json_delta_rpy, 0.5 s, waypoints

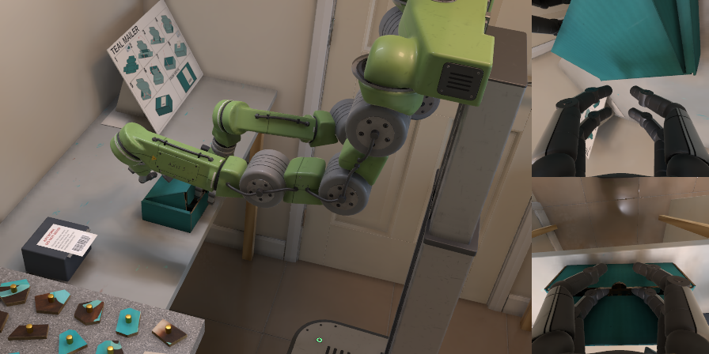R 489 5 61, 21 0 -98, 0 100 0, 35, tips 19 -26 146, 18 26 146, -18 25 146, -18 -26 146. L 629 38 134, 14 -68 -72, 48 68 -56, 24, tips 19 21 147, 18 -20 146, -18 -20 147, -18 20 146. Base. Camera 17 1251 1135, 20 -77 -61, -95 -31 7

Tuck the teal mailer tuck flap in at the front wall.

{"right": {"position": {"x": -0.1, "y": -0.2, "z": -0.2}, "rotation": {"roll": 0.0, "pitch": -0.2, "yaw": 0.0}, "thumb": {"thumb_x": 0.0, "thumb_y": -0.2, "thumb_z": 0.0}, "index": {"index_x": 0.0, "index_y": 0.3, "index_z": 0.1}, "middle": {"middle_x": 0.0, "middle_y": 2.2, "middle_z": 1.1}, "ring": {"ring_x": 0.0, "ring_y": -0.3, "ring_z": 0.6}}, "left": {"position": {"x": -58.6, "y": -9.7, "z": 15.2}, "rotation": {"roll": 1.0, "pitch": 7.0, "yaw": 2.9}, "grip": 0.18, "thumb": {"thumb_x": 0.0, "thumb_y": -1.3, "thumb_z": 0.0}, "index": {"index_x": 0.0, "index_y": 0.9, "index_z": 0.1}, "middle": {"middle_x": 0.0, "middle_y": 1.2, "middle_z": 0.0}, "ring": {"ring_x": 0.0, "ring_y": -1.2, "ring_z": 0.0}}, "base": {"forward": 0.0, "left": 0.1, "turn_left": 0.0}}
